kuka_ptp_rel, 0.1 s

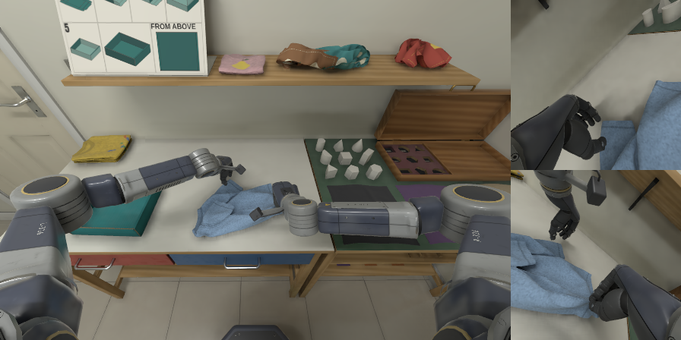R joints 36 74 -113 107 13 -66 92, 507 -73 878, 24 3 -97, 97 11 24, 0, tips 12 38 124, 18 48 125, 3 48 126, -13 47 122, -27 49 109. L joints 29 76 -102 73 47 -45 53, 637 110 858, 6 -1 -100, -98 18 -6, 29, tips 15 -25 124, 21 -69 125, 4 -69 125, -13 -69 121, -27 -71 109. Torso joints 582. Base. Head 0 46. Camera 115 0 1445, 69 0 -72, 0 -100 0

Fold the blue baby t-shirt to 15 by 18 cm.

L: PTP_REL {A1 -2.22, A2 -0.54, A3 0.40, A4 -3.73, A5 2.03, A6 0.92, A7 -2.14}
L: GRIP(28.9)
